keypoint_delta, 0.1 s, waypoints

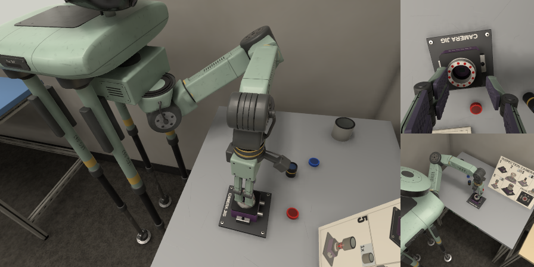R 48 523 338, 0 100 0, 44 0 90, 53. Base. Camera 624, -10 68 72, 99 14 0

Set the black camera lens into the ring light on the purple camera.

R586498560524501499475501502 B500500500
